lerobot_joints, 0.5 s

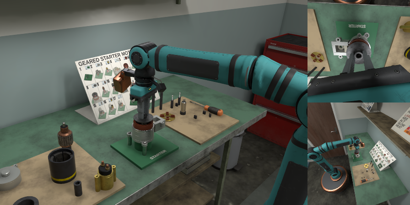R joints -1 -8 102 0 86 -4, 572 12 161, 0 0 -100, -9 100 0, 25. Base. Camera 8 739 654, 52 -73 -44, -80 -59 4
{"j1.pos": -1.3, "j2.pos": -8.3, "j3.pos": 101.8, "j4.pos": 0.0, "j5.pos": 86.5, "j6.pos": -3.8, "grip.pos": 22, "forward.pos": 0.0, "left.pos": 0.0, "turn_left.pos": 0.0}

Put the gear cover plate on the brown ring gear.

{"j1.pos": -1.3, "j2.pos": -8.3, "j3.pos": 103.2, "j4.pos": 0.0, "j5.pos": 85.1, "j6.pos": -4.0, "grip.pos": 12, "forward.pos": 0.0, "left.pos": -0.2, "turn_left.pos": 0.0}
